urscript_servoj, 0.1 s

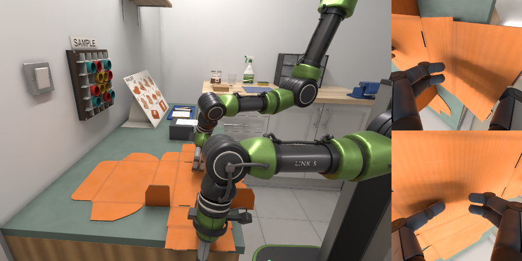R joints -20 10 81 -19 -86 -68, 538 -45 835, 17 40 -90, -7 92 40, 38, tips 0 -28 128, 12 28 130, -12 28 130. L joints 4 6 85 -10 -82 -93, 526 203 834, 12 -50 -86, 7 87 -49, 41, tips 0 30 130, 12 -28 130, -12 -28 130. Torso joints 721. Base. Camera 547 569 1240, -1 -93 -38, -100 -1 3
servoj([-0.3438, 0.1686, 1.4060, -0.3261, -1.5076, -1.1842]) # right
rq_move(177) # right
set_thumb([0.000, -0.028, 0.128]) # right
set_index([0.012, 0.028, 0.130]) # right
set_middle([-0.012, 0.028, 0.130]) # right
servoj([0.0749, 0.0966, 1.4899, -0.1690, -1.4360, -1.6237]) # left
rq_move(173) # left
set_thumb([0.000, 0.030, 0.130]) # left
set_index([0.012, -0.028, 0.130]) # left
set_middle([-0.012, -0.028, 0.130]) # left
set_torso([0.721])
set_base([0.000, 0.000, 0.0000])

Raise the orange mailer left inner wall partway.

servoj([-0.3320, 0.1683, 1.3710, -0.3047, -1.4685, -1.1893]) # right
rq_move(138) # right
set_thumb([0.000, -0.049, 0.134]) # right
servoj([0.0334, 0.0971, 1.5201, -0.1706, -1.4763, -1.5902]) # left
rq_move(174) # left
set_thumb([0.000, 0.029, 0.129]) # left
set_torso([0.720])
set_base([0.000, 0.000, 0.0009])
